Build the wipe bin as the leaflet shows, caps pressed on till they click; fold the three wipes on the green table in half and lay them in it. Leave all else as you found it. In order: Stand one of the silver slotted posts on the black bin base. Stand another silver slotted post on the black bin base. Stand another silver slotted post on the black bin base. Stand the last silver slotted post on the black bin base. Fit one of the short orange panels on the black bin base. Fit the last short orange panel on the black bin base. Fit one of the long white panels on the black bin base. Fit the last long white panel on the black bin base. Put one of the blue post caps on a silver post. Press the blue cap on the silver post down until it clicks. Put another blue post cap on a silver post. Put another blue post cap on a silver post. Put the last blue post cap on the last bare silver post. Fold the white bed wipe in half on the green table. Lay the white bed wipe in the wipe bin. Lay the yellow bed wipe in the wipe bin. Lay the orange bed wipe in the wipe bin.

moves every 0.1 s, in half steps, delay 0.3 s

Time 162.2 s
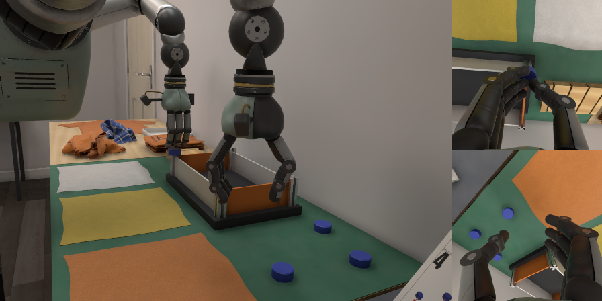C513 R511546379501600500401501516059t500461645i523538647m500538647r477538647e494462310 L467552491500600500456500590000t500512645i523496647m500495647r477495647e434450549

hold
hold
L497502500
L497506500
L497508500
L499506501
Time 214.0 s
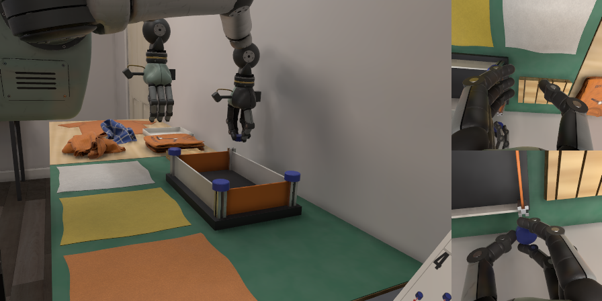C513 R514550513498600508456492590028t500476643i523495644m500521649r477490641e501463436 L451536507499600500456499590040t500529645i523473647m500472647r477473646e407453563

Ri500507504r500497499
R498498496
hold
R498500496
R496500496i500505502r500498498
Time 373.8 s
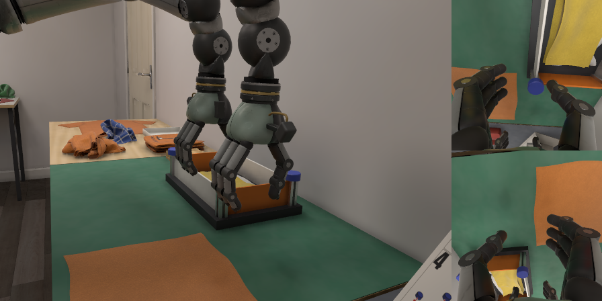C513 R512550382498600500410498457066t500458645i523540647m500541647r477540647e497449316 L492549426498600499590502543066t500543645i523459647m500460647r477460647e441451474

R456508447500502500500 L458508448
R458514448 L456514450
R459520452 L458520451
R461526454e485516460 L461526454
R462530455 L461530457
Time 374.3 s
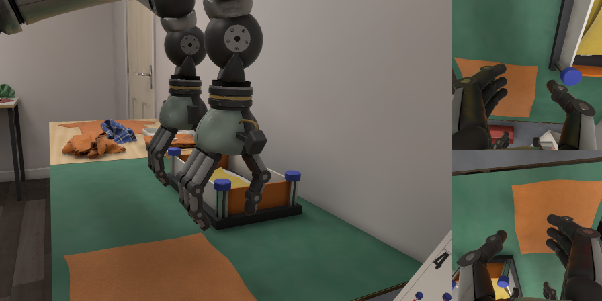C513 R501551368499600500410499457066t500457645i523540647m500541647r477540647e492451300 L481551411499600499590502543066t500543645i523459647m500459647r477460647e443452469

R464530459 L463530458
R466526463 L467528462
R472522469 L473522470
R478518477 L478518477
R484510485 L484512485
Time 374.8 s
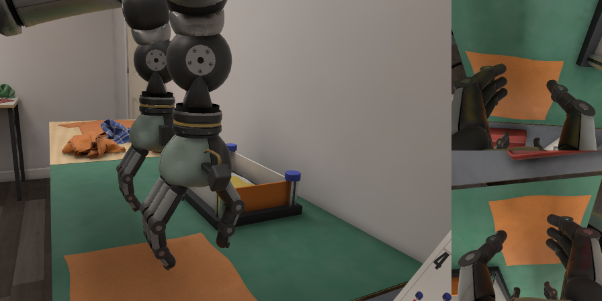C513 R491558355498600500409498458066t500457645i523540647m500541647r477540647e488457288 L470558399498600499590502543066t500543645i523459647m500459647r477460647e447457463

R491504492 L490506493
R496502496 L494502497
hold
hold
hold
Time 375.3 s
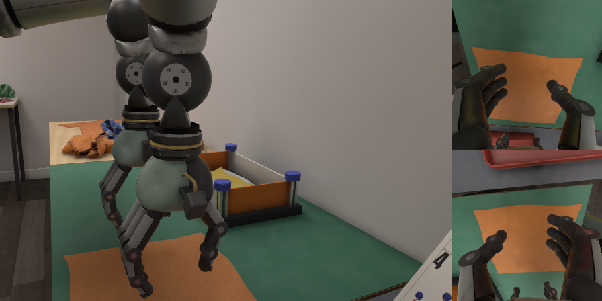C513 R486562349498600500410498457066t500457645i523540647m500541647r477540647e485461283 L466563393498600499590502543066t500543645i523459647m500459647r477460647e449460458

hold
L499498501
hold
L499498501
hold
L499498501
hold
Rt500501500i500498500m500498500r500498500 Lt500498500i500502500m500502500r500502500
R496500502t500505500i500495500m500495500r500495500 L497500500t500495500i500505500m500505500r500505500
R496502502 L497502500
R497506500i500495500m500495500r500495500 L499508501500502500500t500495500i500505500m500505500r500505500
R497512500t500505500i500495500m500495500r500495500 L499512501t500495500i500505500m500505500r500505500
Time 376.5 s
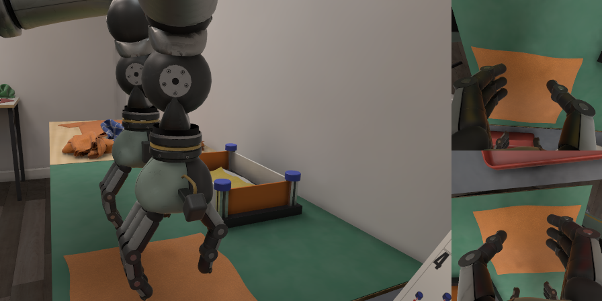C513 R486563349498600499410498457065t500458645i523540647m500540647r477540647e485462283 L466563393498600499590502543065t500542645i523460647m500460647r477460647e449460458

R497518500499502501500t500505500m500495500e507518501 L499518501t500495500i500505500
R497520500t500504499i500498499m500498499r500498499e507524501 L497522500t500496499i500502499
R496524499500502500500t500501500i500499500m500498500r500499500 L497524500500502500500t500499500i500502500
R494526500t500502500i500499500r500499500 L499526501t500499500i500501500
R494526500500502500500t500501500 L499526501t500499500
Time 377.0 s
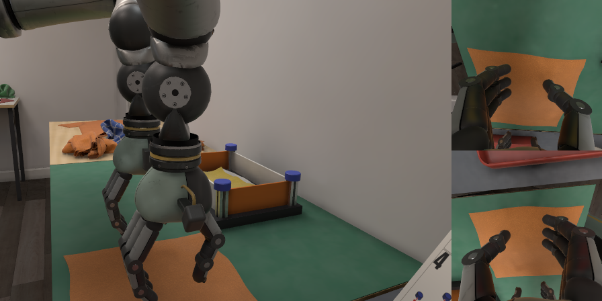C513 R486566349497600499409497458051t500464645i523533647m500533647r477533647e486463283 L466566393498600499591502542051t500535645i523467647m500467647r477467647e449462458

R496526502e506526503 L499528501499502499500
R496526502e506528505 L499526501
R497524500 L499522501
R497518500 L497518500500500500500
R497512500 L497514500
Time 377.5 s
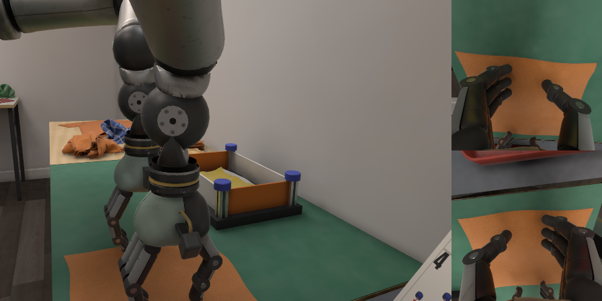C513 R485574349497600499409497459048t500466645i523532647m500532647r477532647e488469284 L466574393498600499592502540049t500534645i523468647m500468647r477468647e450467457

R499508501 L499508501
R499504501e500512497 L499504501
hold
R497500500
hold
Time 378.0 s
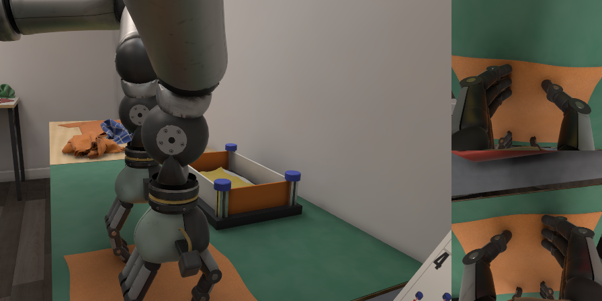C513 R485578349498600499409497459048t500466645i523532647m500532647r477532647e489472285 L466578393498600499592502540048t500533645i523468647m500468647r477468647e451470456

hold
Rt500504500i500497500m500496500r500496500 Lt500497500i500504500m500504500r500504500
Rt500507500i500493500m500494500r500493500 Lt500493500i500508500m500507500r500508500
Rt500510500i500490500r500495500 Lt500490500i500511500m500510500r500506500
Rt500505500i500495500m500494500r500495500 Lt500495500i500506500m500506500r500506500
Rt500506500i500495500m500494500r500495500 Lt500495500i500507500m500505500r500505500
Rt500506500 Lt500499500i500502499m500501500r500501500
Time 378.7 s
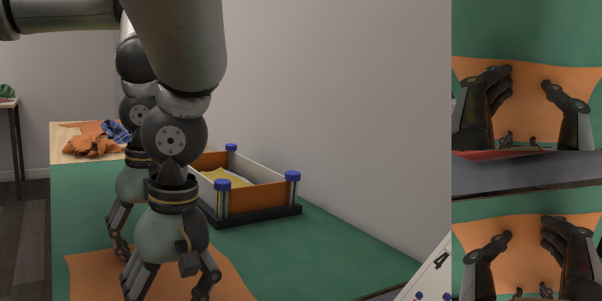C513 R485578349498600499409498459044t500467645i523530647m500529647r477529647e488473284 L466578393498600499592502540044t500532645i523469647m500471647r477471647e451470456

Lt500495499i500505499m500502499r500502499
Rt500504499 Lt500491498i500507498m500504499r500503499
Rt500507498i500496499m500496499r500496499 Lt500490498m500505499r500504499
Rt500511497i500495499m500494499r500495499 Lt500491498i500505499
Ri500495499 Lt500493498i500504499m500503499r500503499
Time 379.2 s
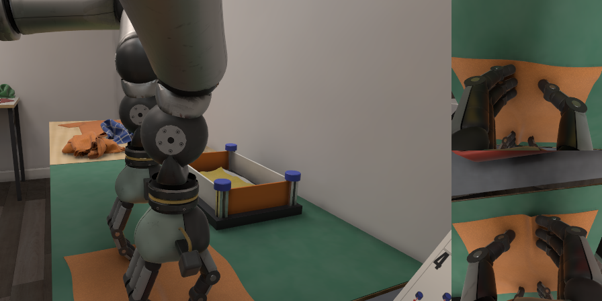C513 R485578349498600499409498459032t500472646i523522647m500522647r477522647e488473284 L466578393498600499591502540032t500528645i523474647m500478647r477477647e451470456

Ri500496499m500496499r500496499 Lt500495499i500504500m500503500r500503500
Lt500497500
Rt500501500i500498500r500499500 Lt500500501m500501500
Rt500499501i500499501
Rt500498502i500500501m500500501
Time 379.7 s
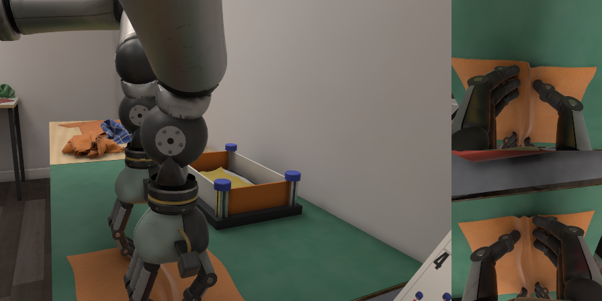C513 R485578349498600499409497459017t500482643i523518646m500517646r477517646e488473284 L466578393498600499592502540018t500518643i523481646m500483645r477481646e451470456

Rt500498501 Lt500501501m500500501
Lt500501501
R499500501m500499500 Lt500501501
Rr500500501
hold
Rt500502500i500498500m500498500r500498500 Lt500498499i500502500m500502499r500501500
R499500501500500497500t500504499i500497499m500496499r500497499 L499502501501500499500t500496499i500503500m500503499r500503500
Rt500504499r500497499 L499502501501500496500t500495499
Rt500504499i500497499m500496499r500497499 Lt500496499
Ri500498500 Lt500496499i500503500m500502500r500502500
L499502501500500500500
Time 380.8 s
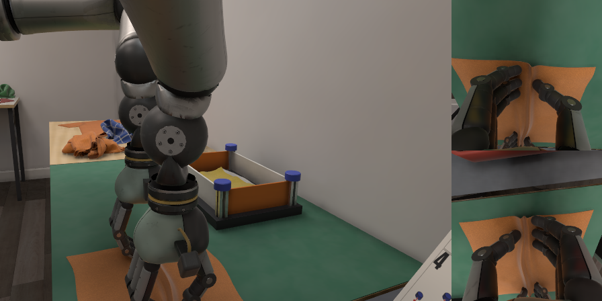C513 R485578349498600499409498459016t500482644i523516646m500515646r477515646e489473285 L466578393499600499592501540015t500518644i523483646m500485646r477484646e451470456

Rt500502500i500498500m500498500r500498500 Li500503500m500502500
Rm500498500 Lt500498500i500504500r500502500
Rt500502500m500498500
Ri500499500m500498500r500498500 Lt500498500i500504499m500501500
Rt500502499i500499500m500498500 Lm500502500r500501500
Rm500498500 Li500504499r500501500
Ri500499500 Lt500499500r500502500
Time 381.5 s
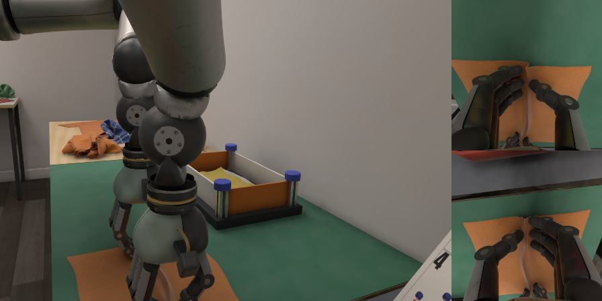C513 R485578349499600499409498459007t500487643i523512645m500511646r477512645e489473285 L466578393499600500592501540007t500513643i523485646m500489646r477487646e451470456

Ri500499500r500499500 Lt500499500m500501500
Li500504500
Lt500498500m500501500
Rm500498500
Li500505499m500501500r500501500
L503502503m500502500
Rt500502500i500499500 Li500506499
Lt500498500r500501500
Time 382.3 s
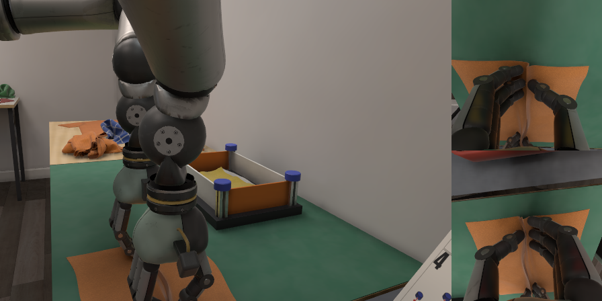C513 R485578349499600499409498459005t500488643i523510645m500510646r477510646e489473285 L466578393499600500592501540002t500510643i523485647m500491646r477490646e451470456

Rr500499500
Lm500502499r500501499
Ri500499500m500497499 Li500506499r500502500
Rr500499500 Lt500498499m500503499
Lr500501500
Rt500502500r500499500 Lt500497499
Rm500498500
Ri500499500
Rr500498499
Rt500502499m500497499
Ri500499500r500498500
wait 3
R499498501
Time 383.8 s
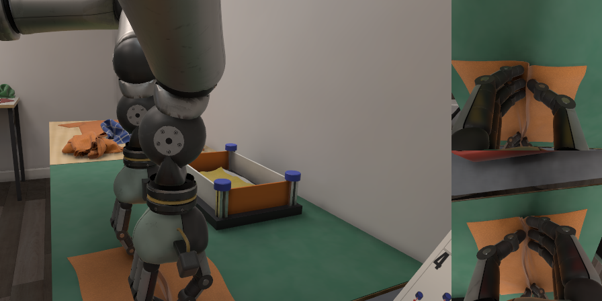C513 R485578349499600499409498459002t500490643i523508645m500509646r477508645e489473285 L466578393499600500591501540001t500509643i523487647m500491646r477492646e451470456

L500500503
R500494500 L500498503
R497490500 L500494500i500504499m500504499r500501500
R497488500 L499488499
R497486500 L497486500
R497482500 L497484503t500497499i500501500
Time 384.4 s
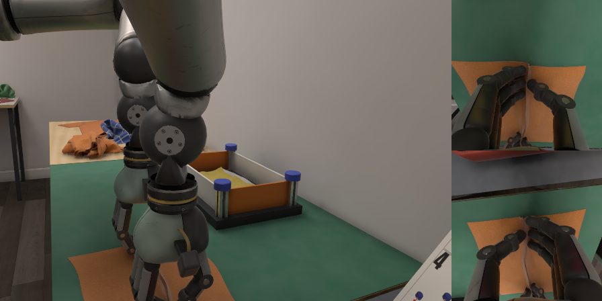C513 R485578349499600499409498459001t500490643i523507645m500509646r477507646e489473285 L466578393499600500592501540001t500509643i523491646m500491646r477492646e451470456

R499480501 L497482503
R499478501 L497478500e497482500
R497476500 L497476500t500496499r500501500e497480497
R497472500 L497472500m500504499
R499470501 L497470500i500501500
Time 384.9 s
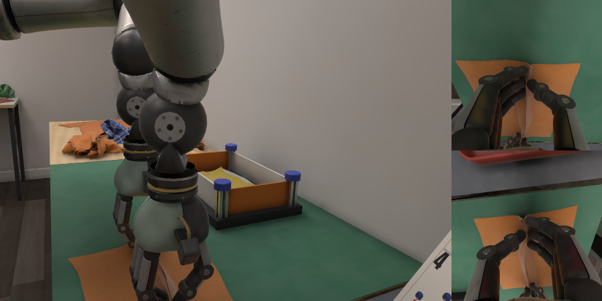C513 R485574349499600499409498459001t500490643i523507645m500509646r477507646e488472284 L466574393500600500592500540001t500509644i523493646m500491647r477493646e450468457

R499470501 L497470503m500505499
R499468501 L497468500t500496498i500502499
R497468500501500499500 L497468500
R499468501 L497468500r500501500
R497468500 L497468500
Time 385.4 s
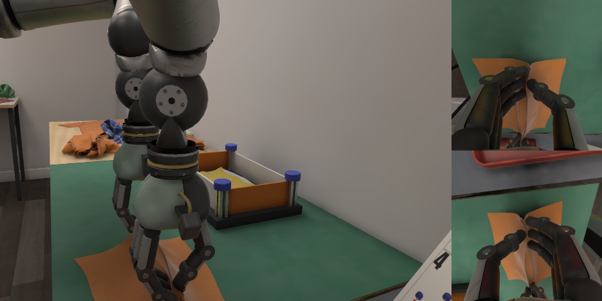C513 R485567349499600499409498459001t500490643i523507645m500509646r477507646e486469282 L466567393500600500592500540000t500509644i523493646m500491647r477494646e449462457

R499466501 L496468502500498500500m500505498
R499466501e496484499 L497466500
R499468501e496482499 L497468500
R497470500e494484497 L496468502501500499500
R497470500e494482497 L496470502
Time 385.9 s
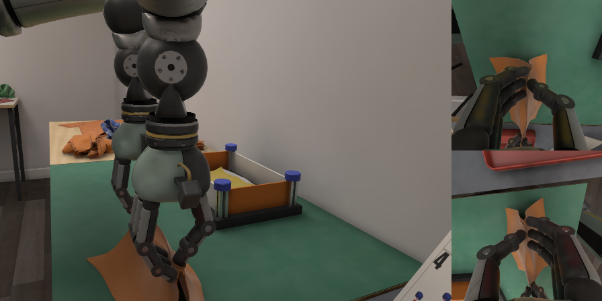C513 R486558349499600500409499459001t500490643i523507645m500509646r477507646e484467280 L466559393500600500591500541000t500509644i523494645m500491647r477494646e448457459

R497470500e494482500 L497472500
R499474501e496482502 L497474500
R499478501e496486499 L499478501e493480499
R499480501e494490497 L499480501e493474499
R497482500501498499500e496490499 L497482500e490474496
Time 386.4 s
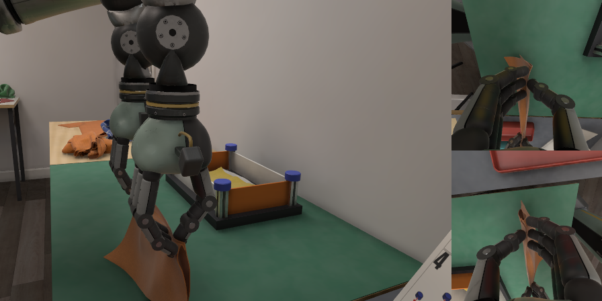C513 R486550349499600500409499459001t500490643i523507645m500509646r477507646e482462279 L466551393501600500591499541000t500509644i523494645m500491647r477494646e446452459

R497484500e496488499 L497484500e490476496
R496488502e496488502 L496488502e494484497
R497490503e497488503 L496492502
R499492501 L497494500
L499494501
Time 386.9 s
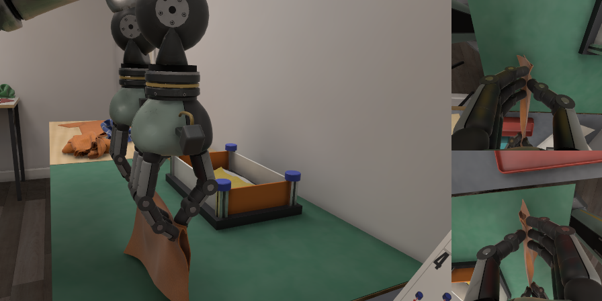C513 R486545349500600501409500459001t500490643i523507645m500509646r477507646e481458278 L466546393501600500591499541000t500509644i523494645m500491647r477494646e444446458

hold
R497498500 L497498500
hold
hold
hold
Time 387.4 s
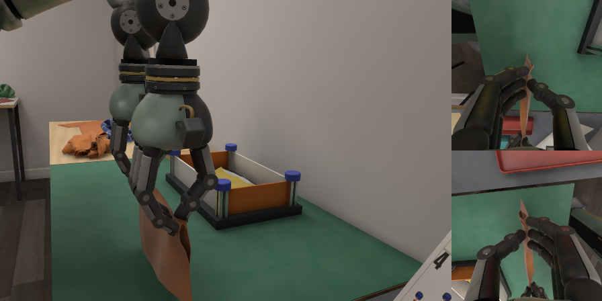C513 R486544349500600501409500459001t500490643i523507645m500509646r477507646e480457278 L466544393500600500591499541000t500509644i523494645m500491647r477494646e443445458

hold
hold
hold
hold
hold
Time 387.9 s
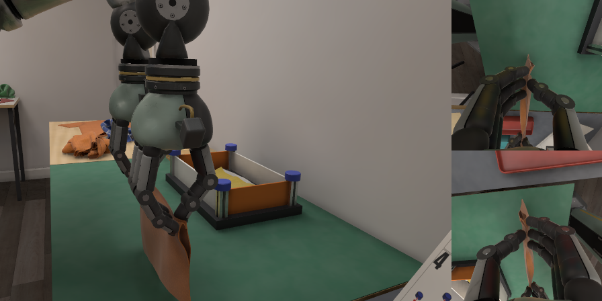C513 R486544349500600501409500459001t500490643i523507645m500509646r477507646e480457278 L466544393500600500591499541000t500509644i523494645m500491647r477494646e443445458

hold
hold
R497496503 L497498503
R499494504 L499496504
R500492508 L500492508
R502488513 L502488513499498499500
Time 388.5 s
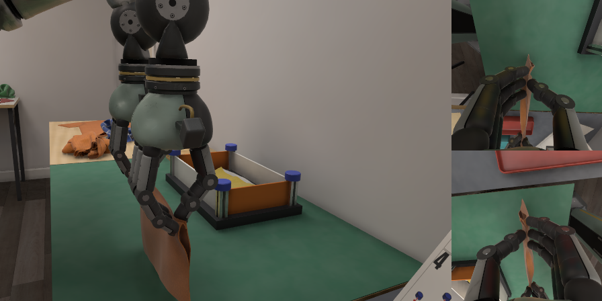C513 R486544349500600501409500459001t500490643i523507645m500509646r477507646e480457278 L466544393500600500591499541000t500509644i523494645m500491647r477494646e443445458

R504484517499500499500 L504484517
R505482521 L504482520
R507478525 L505478524
R507476528 L507476528
R509472532500498500500e507464531 L509472532
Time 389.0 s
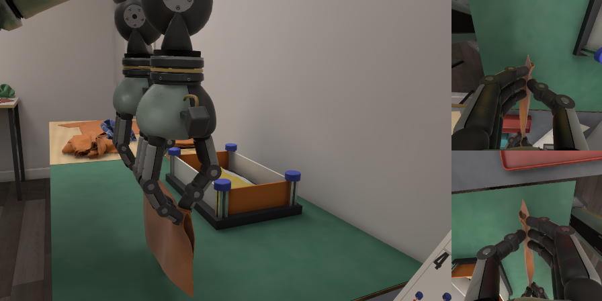C513 R487541352500600500409500459001t500490643i523507645m500509646r477507646e481454281 L467542396501600500591499542000t500509644i523494645m500491647r477494646e442444461

R510468536e503452535 L510468536500498500500
R513464539e505458539 L510466539
R513464542e508468539 L510464539
R513464542500498500500 L512464540e472466516
R512464540 L512466540501498501500e469458510
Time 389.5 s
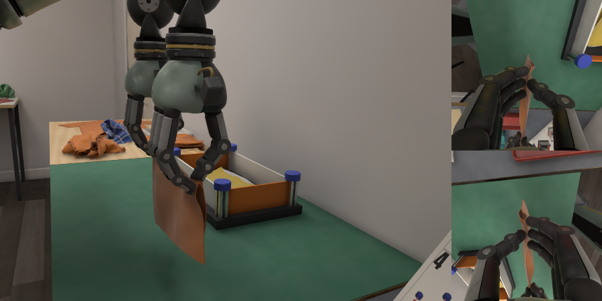C513 R490534360500600500409500458001t500490643i523507645m500509646r477507646e483445289 L470535404501600499590500543000t500509644i523494645m500491647r477494646e438440467

R513466542e502466542 L512466540e472468513
R515470546e497458548 L512470543
R515474549e500466551 L514474547
R515478549500498500500e505476551 L517478550
R517482550 L517482550
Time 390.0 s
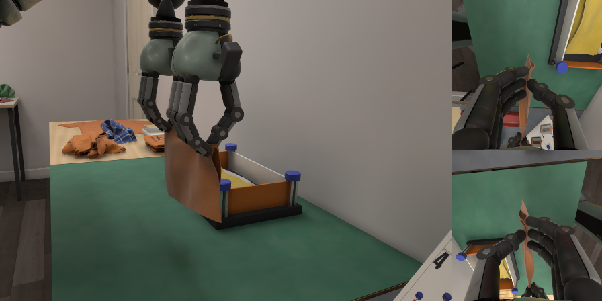C513 R495525372500600500410500457001t500490643i523507645m500509646r477507646e485436300 L474526415500600500590500543000t500509644i523494645m500491647r477494646e431431472

R517486550 L515486552500498500500
R515492552 L515492552
R515494552 L515494552
R515496552 L515498552
R515498552 L515498552
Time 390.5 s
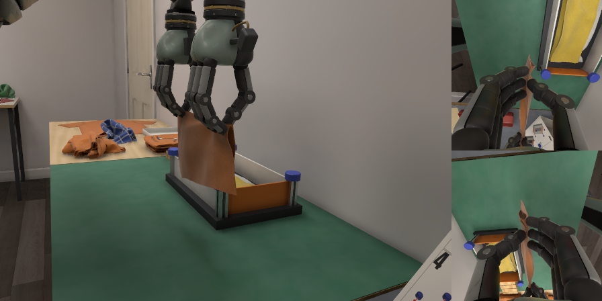C513 R500521385500600499410500457001t500490643i523507645m500509646r477507646e486430313 L479521428500600500590500544000t500509644i523494645m500491647r477494646e426429478

R517498553 L517498553
R517498553 L517498553
R515498552 L517498553501500499500
R515500552 L515500552
R515498552 L515498552
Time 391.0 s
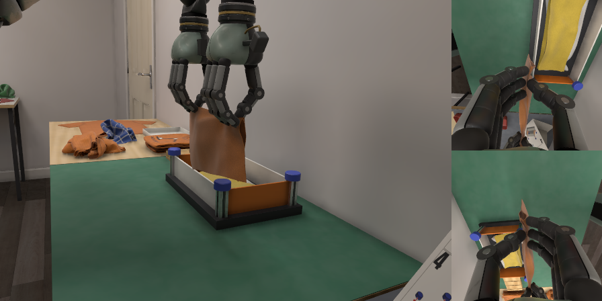C513 R505521399500600499410500457001t500490643i523507645m500509646r477507646e488429328 L484521443500600499590500544000t500509644i523494645m500491647r477494646e423430483

R515498552 L515498552
R517498550 L517498553e497500503
R517498550 L515500552
R517500550 L517498550
R517500550 L517498550
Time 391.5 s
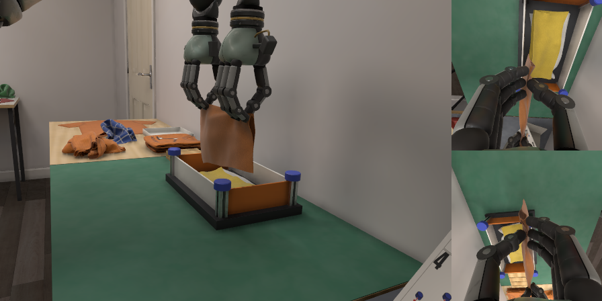C513 R510521414500600499410500457001t500490643i523507645m500509646r477507646e488430343 L489521457500600500590500544000t500509644i523494645m500491647r477494646e421431487

R518498551 L517498550
R517498550 L517500550
R517498550 L517500550
R517500550 L517498550
R518502549 L517500550
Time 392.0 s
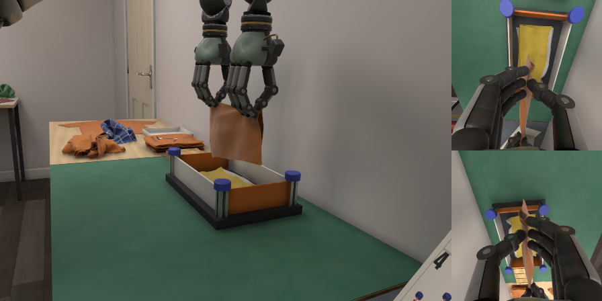C513 R516521428500600499410500457001t500490643i523507645m500509646r477507646e486432358 L494521471500600500590500544000t500509644i523494645m500491647r477494646e421432488

R518504549 L518502549
R519508547 L519506547
R521514543 L521512546
R522520536 L522522539
R521528530 L521528530
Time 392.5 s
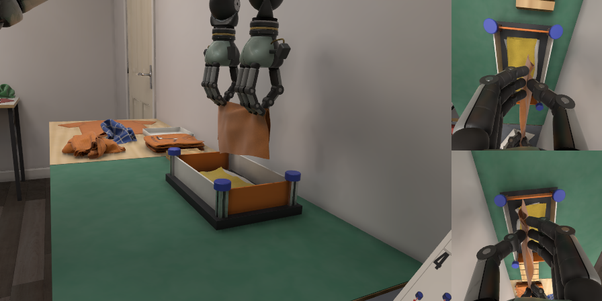C513 R521521442500600499410500457001t500490643i523507645m500509646r477507646e481437376 L499521486500600500590500544000t500509644i523494645m500491647r477494646e423434487

R518530519 L518530519
R515530508 L516530509
R513526504 L513526504
R510524501 L509524502
R507520501 L506518503
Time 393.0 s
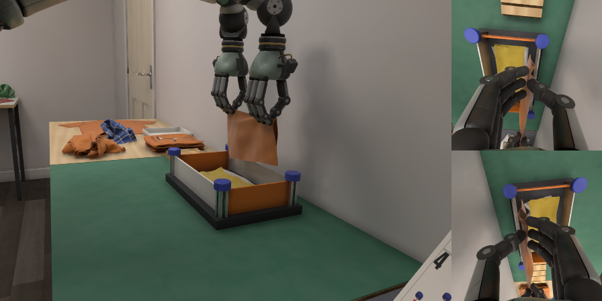C513 R527528451500600499410500456001t500490643i523507645m500509646r477507646e475449391 L505529495500600499590500544000t500509644i523494645m500491647r477494646e429441485

R504516498 L504514501
R503510497 L503508500
R501504496 L501504499
R498500496 L500500497
hold
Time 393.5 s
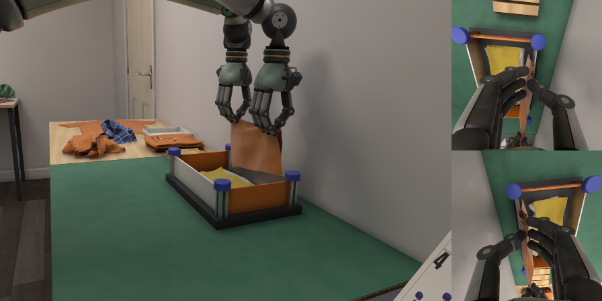C513 R530534453501600499410500456001t500490643i523507645m500509646r477507646e475455394 L508534496500600500590500544000t500509644i523494645m500491647r477494646e432445484

hold
hold
hold
R497500492 L497498494
R498500490
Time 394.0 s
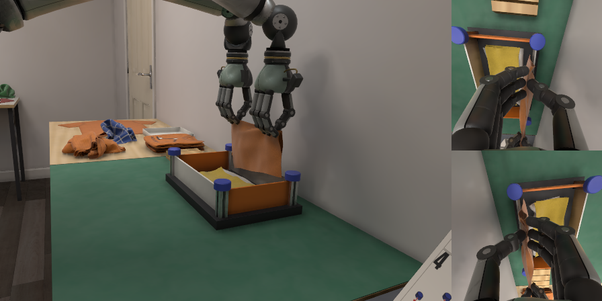C513 R530535453501600500410500456001t500490643i523507645m500509646r477507646e475456395 L508535496500600500590500544000t500509644i523494645m500491647r477494646e433446484

hold
R497498494 L498498496
hold
L497498497
hold
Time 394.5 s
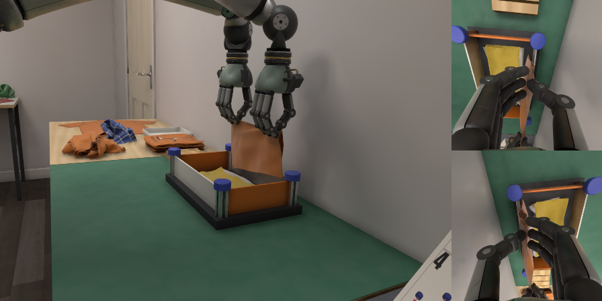C513 R530535452501600500410500456001t500490643i523507645m500509646r477507646e476456394 L508535496500600500590500544000t500509644i523494645m500491647r477494646e433446484

hold
hold
hold
hold
hold
